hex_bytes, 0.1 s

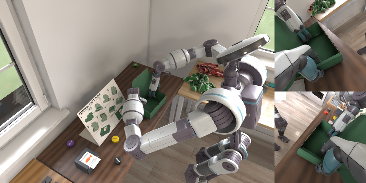R 172 1315 1349, 14 98 17, -56 22 -80, 30, tips 21 34 153, 30 83 155, 5 85 155. L 38 1339 1161, -12 97 -22, -51 -25 -83, 4, tips 21 -44 152, 29 -68 152, 6 -70 151. Base. Camera 1361, 1 69 72, 100 -1 0

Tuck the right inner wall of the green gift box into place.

7FA7F380F81F7F9803E4C8008008008007F17FD8067F37FC800800800800800800FFF800800800800800800800800800800800800
